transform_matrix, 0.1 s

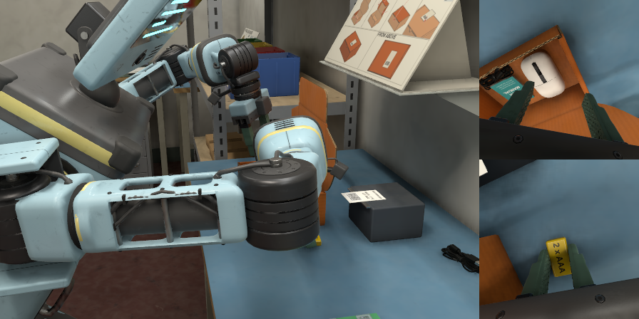R 527 -17 15, 21 -1 -98, -10 -100 -1, 25. L 472 245 130, 24 1 -97, 58 80 15, 67. Base. Camera 316 -856 474, 9 94 -32, 99 -10 -3
right matrix: 0.972 -0.095 0.213 0.527 -0.094 -0.995 -0.015 -0.017 0.214 -0.006 -0.977 0.015; gripper: 0.025
left matrix: -0.776 0.584 0.239 0.472 0.603 0.798 0.007 0.245 -0.187 0.150 -0.971 0.130; gripper: 0.067
base: 0.000 0.000 0.000

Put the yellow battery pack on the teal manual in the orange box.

right matrix: 0.972 -0.095 0.215 0.527 -0.094 -0.995 -0.013 -0.017 0.215 -0.008 -0.977 0.030; gripper: 0.022
left matrix: -0.776 0.584 0.240 0.472 0.603 0.798 0.007 0.245 -0.187 0.150 -0.971 0.130
